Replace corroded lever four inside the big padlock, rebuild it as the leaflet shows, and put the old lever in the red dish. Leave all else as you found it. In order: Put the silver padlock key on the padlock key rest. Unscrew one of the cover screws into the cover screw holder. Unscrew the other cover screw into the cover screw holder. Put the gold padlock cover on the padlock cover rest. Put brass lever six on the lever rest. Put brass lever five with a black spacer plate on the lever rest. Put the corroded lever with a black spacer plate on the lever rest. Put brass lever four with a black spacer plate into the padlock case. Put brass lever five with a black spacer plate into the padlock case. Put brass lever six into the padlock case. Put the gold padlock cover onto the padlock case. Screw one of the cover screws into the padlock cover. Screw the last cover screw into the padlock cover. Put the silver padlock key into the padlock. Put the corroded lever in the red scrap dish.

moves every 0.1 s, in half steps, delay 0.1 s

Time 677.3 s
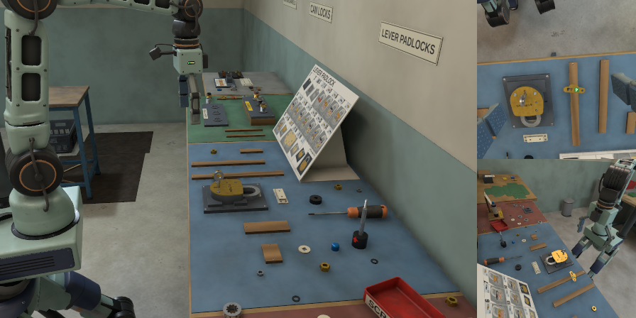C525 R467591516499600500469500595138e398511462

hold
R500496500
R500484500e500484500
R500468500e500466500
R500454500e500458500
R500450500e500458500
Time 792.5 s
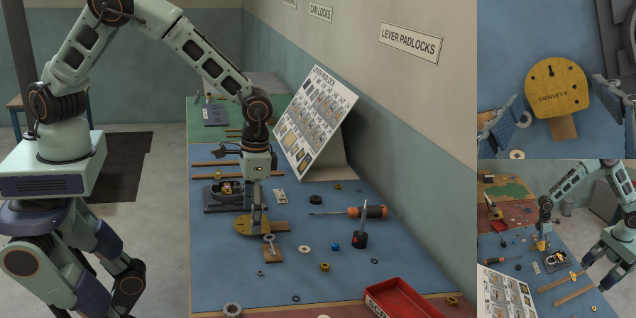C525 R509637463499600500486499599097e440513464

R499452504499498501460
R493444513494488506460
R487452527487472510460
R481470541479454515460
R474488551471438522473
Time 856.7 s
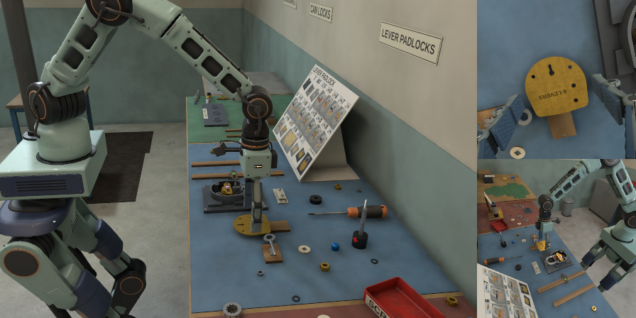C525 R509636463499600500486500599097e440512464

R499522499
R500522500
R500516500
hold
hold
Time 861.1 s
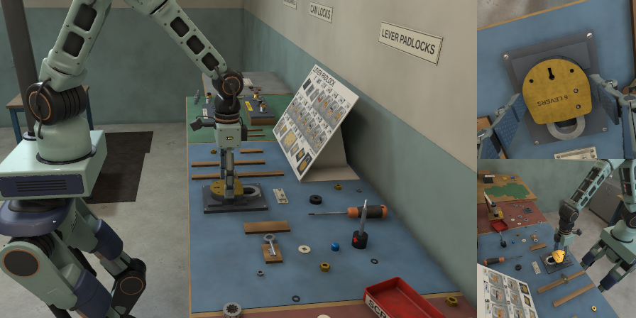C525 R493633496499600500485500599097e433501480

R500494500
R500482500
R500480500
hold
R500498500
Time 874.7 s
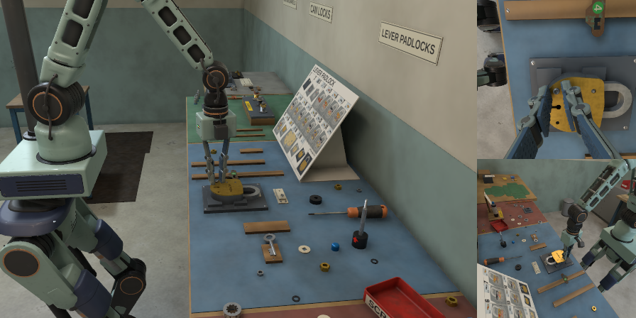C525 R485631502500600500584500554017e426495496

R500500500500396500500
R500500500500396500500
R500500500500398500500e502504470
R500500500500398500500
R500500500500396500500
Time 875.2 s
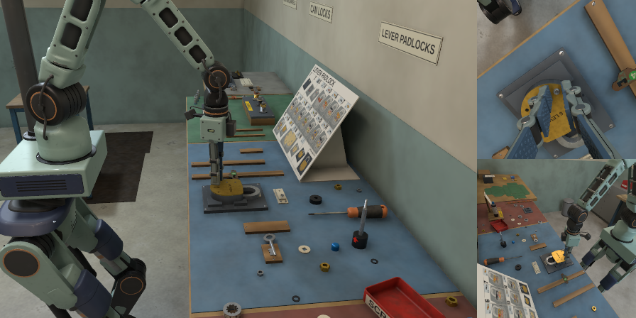C525 R485631502500600500502500600017e427496490

R500500500500396500500
R500500500500398500500
R500500500500398500500
R500500500500398500500
R500500500500398500500
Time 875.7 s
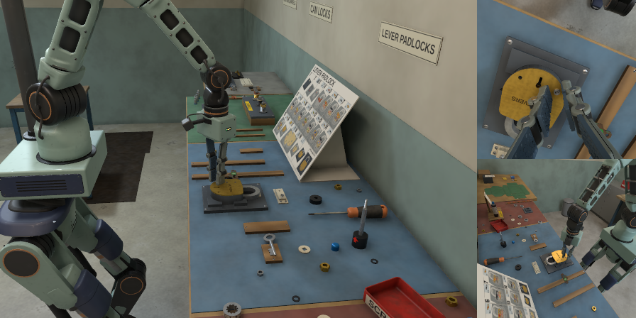C525 R485631502499600500418499557017e427497483

R500500500500398500500e503510463
R501500499500398500500
R501502499501398499500
R500500500501396499500
R497500500500398500500
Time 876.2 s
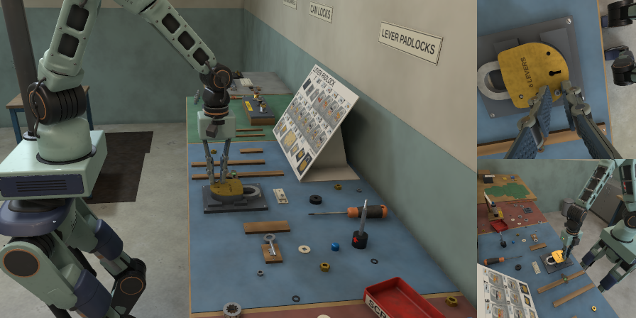C525 R485631502500600501407500463017e428500473

R500500500499396499500
R500502500499398499500
R500500500500398500500
R500500500500398500500e508528451
R500500500500396500500e508536439
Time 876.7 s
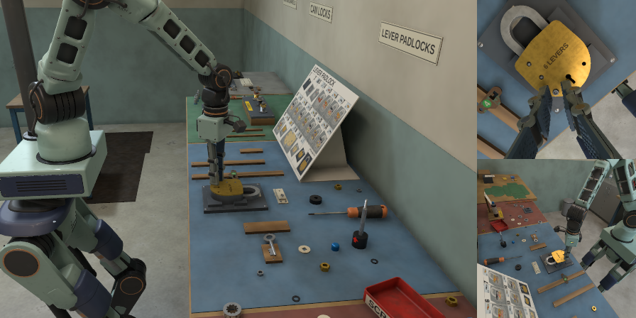C525 R485631502500600500489500401017e429506462

R499500499500400500500
R501502499500426500500
R500502500500452500500
R500500500500476500500
hold
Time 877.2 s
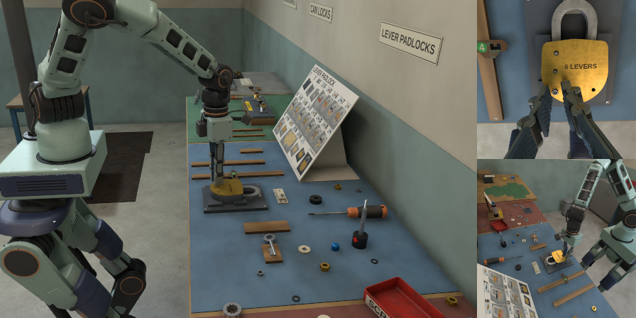C525 R485631502500600500539501408017e430512453

hold
R500500500500500500491
hold
hold
hold
R500500500500504500500
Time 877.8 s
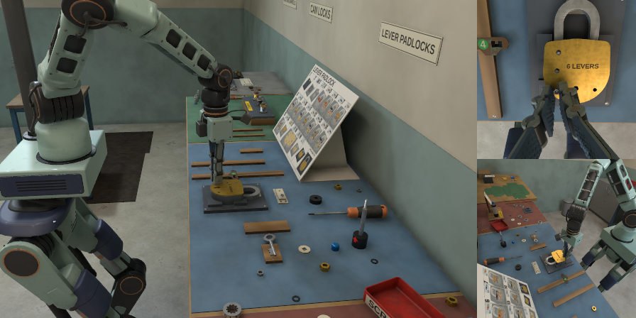C525 R485631502500600500540501408008e430512453

R500500500500518500500
R500500500500536500497
R500500500500564500500
R500500500500590500500
R500500500500600500500e495476538
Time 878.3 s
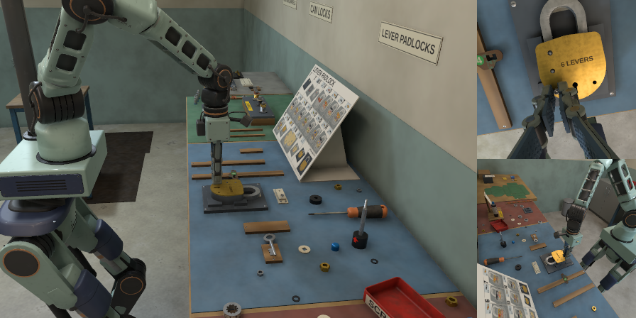C525 R485631502500600501493501400007e429507459

R500500500500602500500
R500500500500604500500
R500500500500604500500
R500500500500604500500
R500500500501602501500
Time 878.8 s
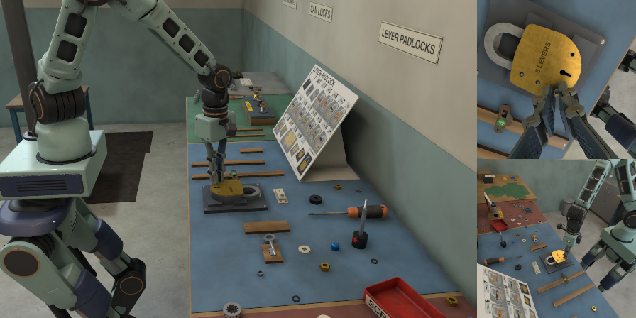C525 R485631502500600501418501443007e428501471

R500500500501602501500
R500500500499604501500
R500500500499602501500
R500500500500602500500
R500500500500602500500
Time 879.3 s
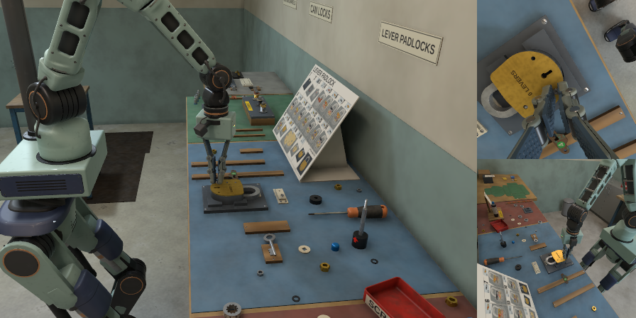C525 R485631502500600501411500546007e427498481

R500500500500602500500e500494523
R499500501500604500500
R499500501501602501500
R499500501501602501500
R499500501500602500500
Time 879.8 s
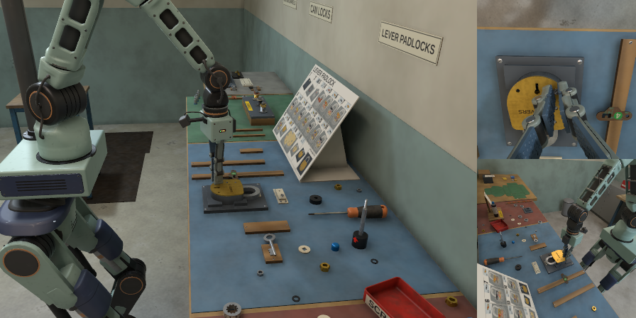C525 R485631502500600501479499598007e427496488

R499500501500602500500
R499500501501602501500
R499500501501602501500
R499500501501602501500
R499500501501602501500
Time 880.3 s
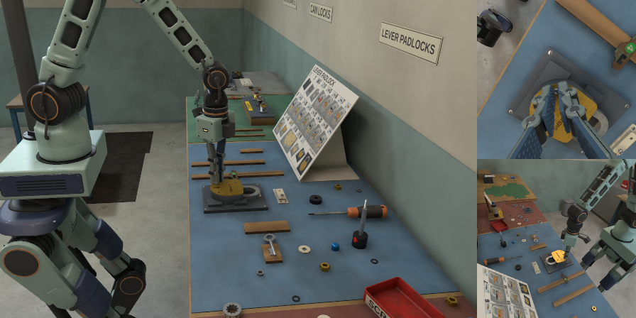C525 R485631502500600500570500572007e426495495

R500500500500602500500
R500500500500604500500
R500500500501604501500e498502516
R500500500501602501500
R500500500500604500500
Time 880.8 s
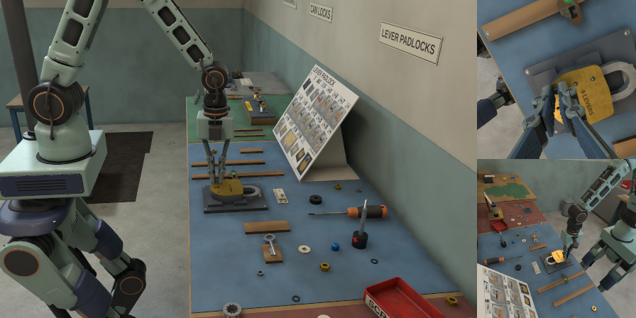C525 R485631502500600501598501482007e426495500

R500500500499604501500
R500500500499602501500
R500500500500602500500
R500500500500598500500
R500500500500574500500
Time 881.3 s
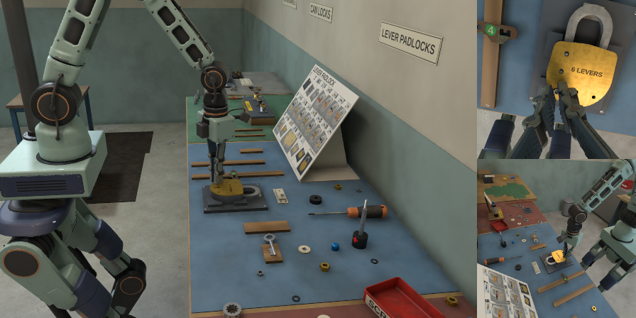C525 R485631502500600501540501408007e426496507

R500500500500550500500
R500500500500526500500
hold
hold
R500500500500498500509
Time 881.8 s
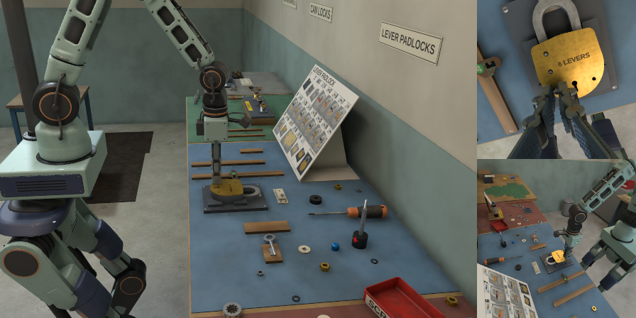C525 R485631502500600500508500400007e426496509

hold
hold
hold
R500500500500498500500
R500500500500484500500
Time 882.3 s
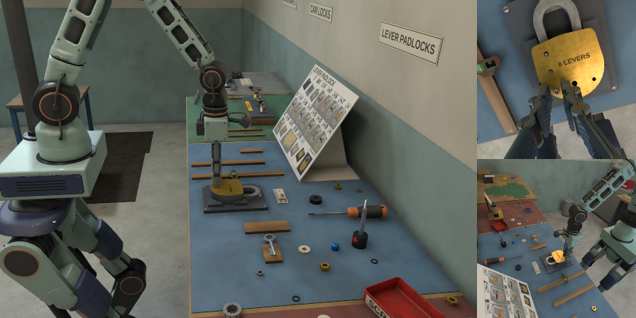C525 R485631502500600500509500400017e426496509

R500498500500464500500
R500498500500434500500
R500500500500410500500
R500500500500400500500
R501498499500398500500
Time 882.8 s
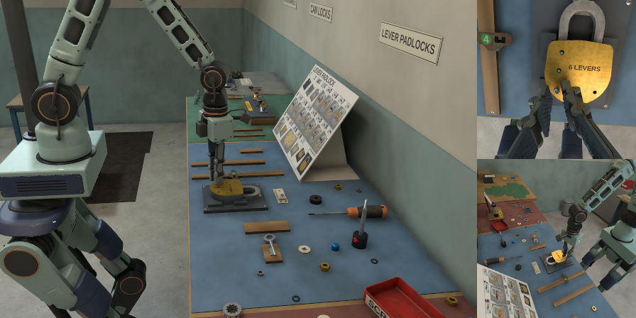C525 R485631502499600500569501427017e426496505

R500498500500396500500
R500500500501396499500
R500502500501398499500
R500500500499398499500
R500500500499396499500e502500473
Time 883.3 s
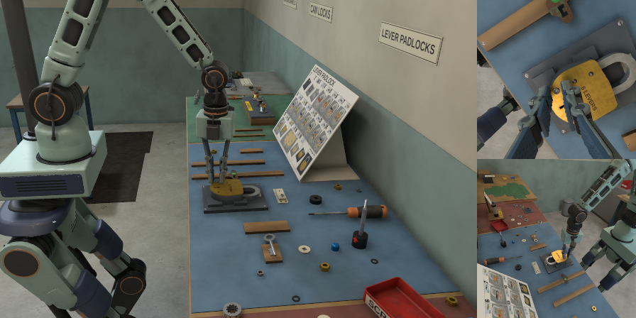C525 R485631502500600501600500507017e426495499

R500500500500396500500
R501500499500398500500
R501500501500398500500
R500500500500396500500
R499500499500398500500
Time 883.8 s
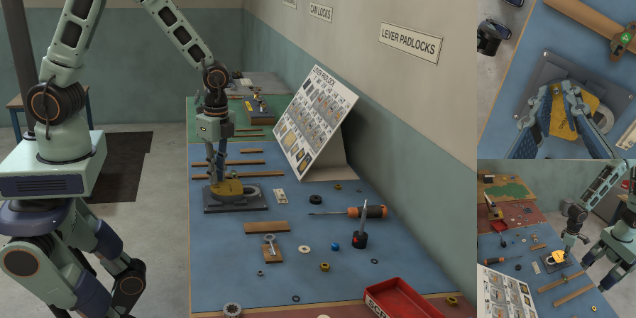C525 R485630502500600500540500592017e426496493

R500500500500398500500
R500500500500396500500
R500500500500396500500
R500500500500398500500e500506469
R500500500500396500500
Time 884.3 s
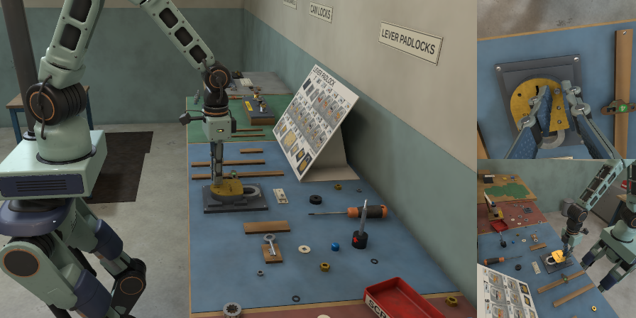C525 R485630502499600500455499589017e427497486

R501500499499398499500
R500500500499398499500
R499502501500396500500
R499502499500398500500
R501500499500398500500e503512460
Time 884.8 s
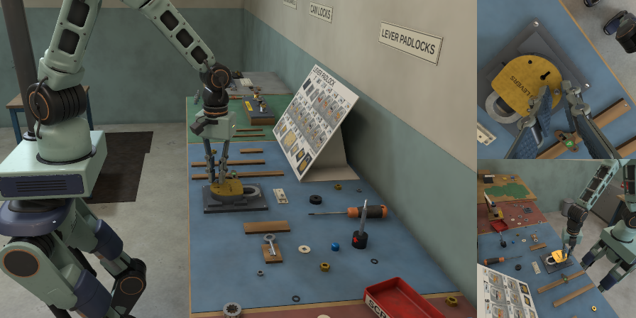C525 R485631502500600500401500511017e427499478

R500500500500398500500
R500500500500398500500
R500500500500398500500
R500500500500396500500
R500500500500398500500
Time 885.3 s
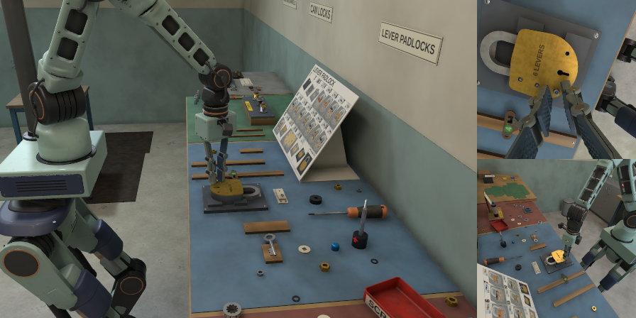C525 R485630502500600500436500423017e428503467

R500500500500398500500
R500500500500398500500e506528452
R500502500500404500500
R500502500500426500500
R500504500500452500500
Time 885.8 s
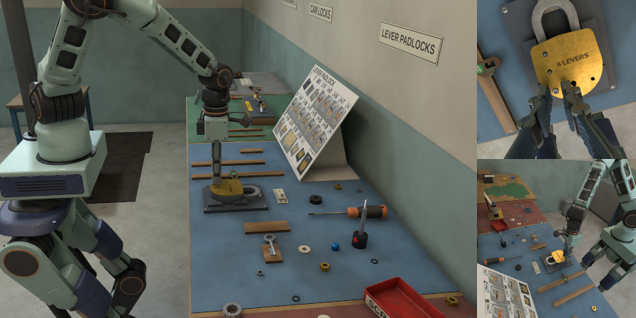C525 R485631502499600500529500404017e430510456

R500502500500476500500
hold
R500500500
hold
R500500500500500500491
hold
